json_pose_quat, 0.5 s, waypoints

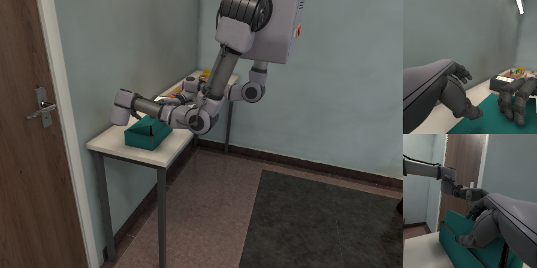R 428 2 102, 1 76 -65, 65 50 58, 46, tips 17 16 125, 23 75 125, 5 80 125, -14 80 121, -34 75 110. L 533 54 137, 0 -78 -63, -84 34 -42, 71, tips 15 -4 124, 24 -89 125, 5 -89 125, -15 -89 122, -37 -88 110. Base. Camera -170 1006 624, 32 -83 -45, -92 -39 5
{"right": {"position": [0.428, 0.002, 0.102], "rotation": [0.140, -0.314, -0.854, -0.391], "gripper": 0.046, "thumb": [0.017, 0.016, 0.125], "index": [0.023, 0.075, 0.125], "middle": [0.005, 0.080, 0.125], "ring": [-0.014, 0.080, 0.121], "little": [-0.034, 0.075, 0.110]}, "left": {"position": [0.533, 0.054, 0.137], "rotation": [0.207, 0.433, -0.792, 0.378], "gripper": 0.071, "thumb": [0.015, -0.004, 0.124], "index": [0.024, -0.089, 0.125], "middle": [0.005, -0.089, 0.125], "ring": [-0.015, -0.089, 0.122], "little": [-0.037, -0.088, 0.110]}, "base": [0.000, 0.000, 0.000]}

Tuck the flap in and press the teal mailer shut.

{"right": {"position": [0.428, 0.003, 0.103], "gripper": 0.048, "thumb": [0.016, 0.015, 0.124], "index": [0.023, 0.076, 0.125], "middle": [0.005, 0.079, 0.125], "ring": [-0.014, 0.079, 0.121], "little": [-0.034, 0.076, 0.110]}, "left": {"position": [0.465, 0.069, 0.153], "rotation": [0.110, 0.384, -0.814, 0.421], "middle": [0.005, -0.090, 0.125], "little": [-0.036, -0.089, 0.109]}}
